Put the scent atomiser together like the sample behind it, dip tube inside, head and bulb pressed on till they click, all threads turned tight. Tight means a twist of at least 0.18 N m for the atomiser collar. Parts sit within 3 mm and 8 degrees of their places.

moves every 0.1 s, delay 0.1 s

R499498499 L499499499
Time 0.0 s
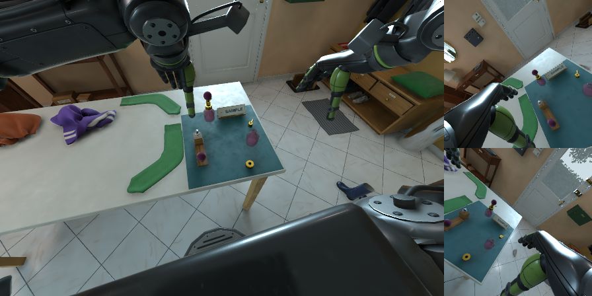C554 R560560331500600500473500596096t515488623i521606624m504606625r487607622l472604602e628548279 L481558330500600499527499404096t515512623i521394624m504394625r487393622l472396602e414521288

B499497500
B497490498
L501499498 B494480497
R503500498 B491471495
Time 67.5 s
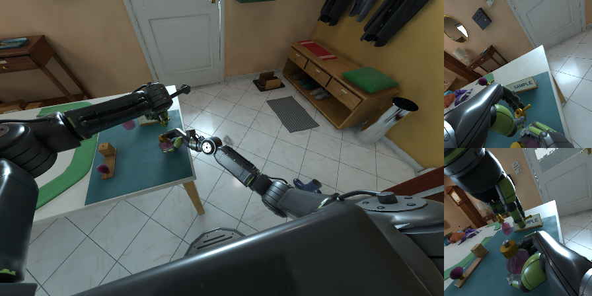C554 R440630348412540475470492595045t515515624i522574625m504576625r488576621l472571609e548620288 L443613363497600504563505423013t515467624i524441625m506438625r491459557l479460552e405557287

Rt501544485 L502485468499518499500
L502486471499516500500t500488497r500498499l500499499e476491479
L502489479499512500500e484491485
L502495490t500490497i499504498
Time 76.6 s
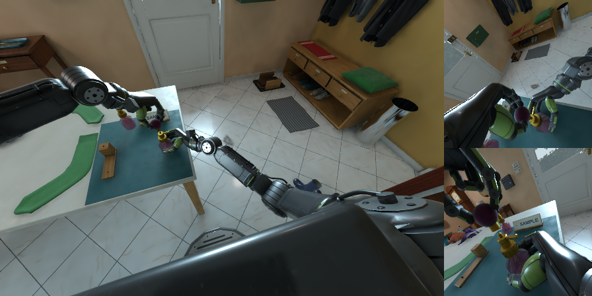C554 R440630348412540475470492595045t515515624i521574625m504576625r488576621l472571609e548620288 L444598348500600500452500412027t515475624i524434625m506433626r490457556l478458551e384545268

L501509499
L501505499
L501502499
hold
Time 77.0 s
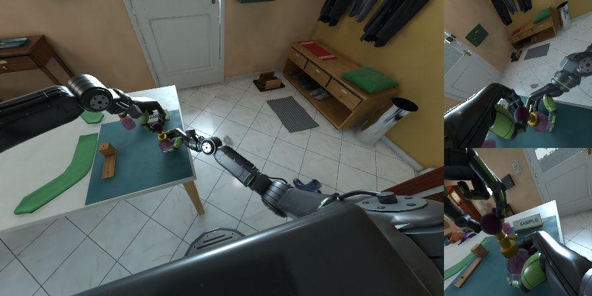C554 R440630348412540475470492595045t515515624i521574625m504576625r488576621l472571609e548620288 L444602348500600501452500412027t515475624i524434625m506433626r490457556l478458551e385547268

hold
Rt502537489 L501502499t501482496i498508498m500509497r500500501l500501501
L501504499t502471490i498514496m499515494
L501507499t504462484i497519493m499519491
L501510499t504461483i497519493m499520490
Rt503542486i499478494m500485495r501494499 L500512499m499521490r500500499l501499499
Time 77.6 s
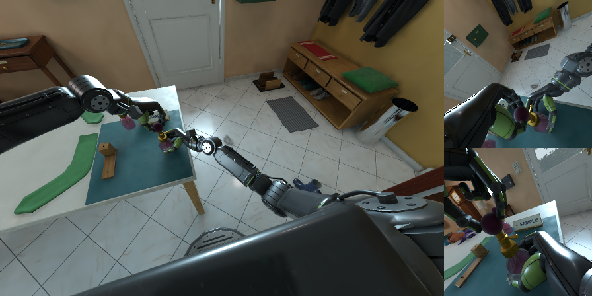C554 R440630348412540475470492595045t515515624i521574625m504576625r488576621l472571609e548620288 L444602348500600501452501412025t515474624i524435625m506433625r490457557l478459552e384547268

Rt504547483i499475493m500483495r501493499 L500515499
Rt505551479i499472491m500482494 L500517499t506462483
Rt504550480i499472492 L499518499
Rt504549481 L499519499498500501500
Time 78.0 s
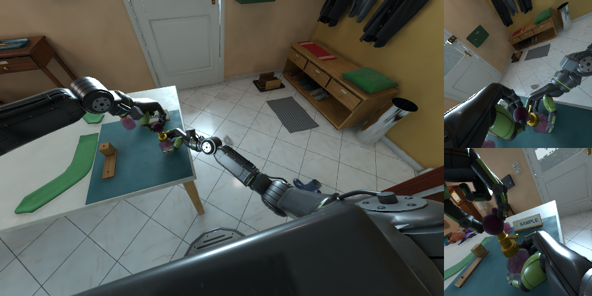C554 R440630349412540475470492595044t516516624i521575625m504576625r488577621l472571609e548620289 L444603349500600502452502412025t514474623i523435625m504434625r490457556l479458551e384548269

Rt504548481 L499520499
Rt504546482i499473492 L499521499
Rt503544484i499474493m501482495
hold
Rt503542485i500475493m501483495 L499522499
Rt502541486
Ri500476494
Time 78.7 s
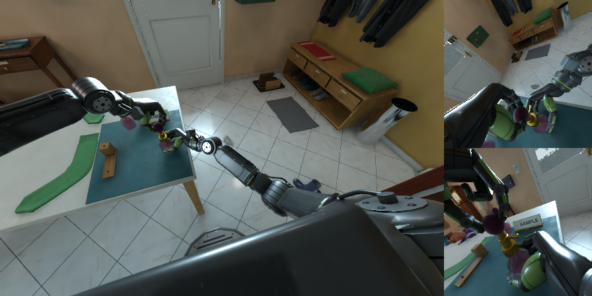C554 R440630349412540475470492595044t516517624i521575625m504577625r488577622l472571609e548619290 L444603350500600502452502412025t514474623i523435625m504434625r490457556l479458551e384548270

Rt502540487r501493499
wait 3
L498521499t505465487i498516495m501517493
L498518499t504468489i499515496m501516494
L499515499t504470490i499514496m501515494
L499512499t503472491i498513496m501514495
L500509498t503473491i498512496
Rt501537489i499479495m500485496 L500506498t503473492m500513495
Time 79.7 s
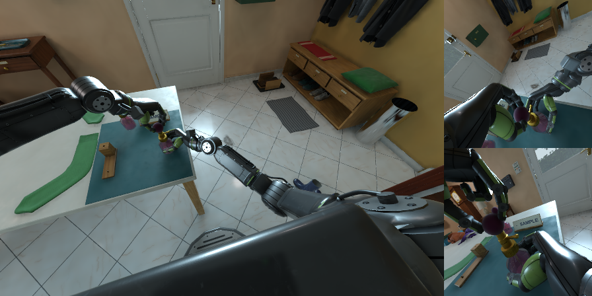C554 R440630349412540475470492595045t516516624i521575625m504577625r488577622l472571609e548620289 L444603349500600501452501412025t515475623i524435625m506434625r490457556l479458551e384548269

Rt500529493i499483496m500487496r500495499 L500503499t503474492
Ri499484496m500488496 L500501499i498511497
L500498499
Rt501532492i500483496 L500495498t502475493m500513495
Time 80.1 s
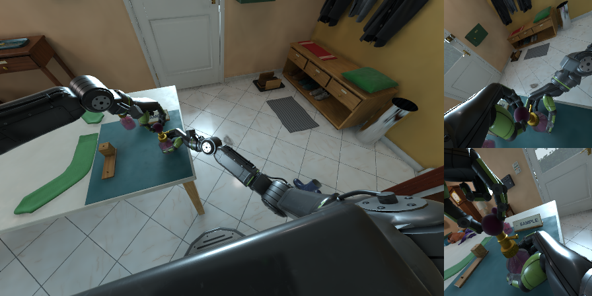C554 R440630348412540475470492595045t515515624i521574625m504576625r488576621l472571609e548620288 L444603348500600500452500412025t515475624i524435625m506434625r490457556l479458551e385548268

Rt502539488i500480495m500486496r500495499 L501495499
Rt503548482i499475493m500484495r501494499 L502495499t502479494i498510497m500512495
Rt504553477i499472491m500482494r501493499 Lt502477492i498512496m500514494
Rt505555475i499470490m501481493r501492499
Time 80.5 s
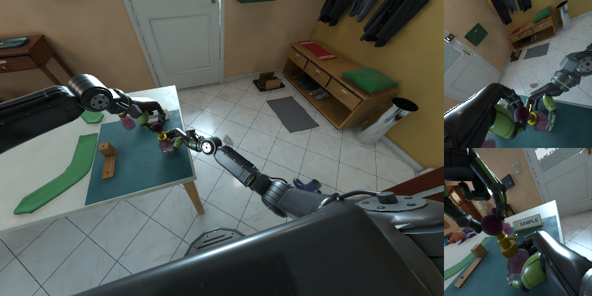C554 R440630348412540475470492595044t516516624i521574625m504576625r488576621l472571609e548620288 L444602348499600500452500412025t515474624i524434625m506433626r490457556l479458551e385547268

Rt505554476m501481494
Rt504553477i499471491 L501499499
hold
hold
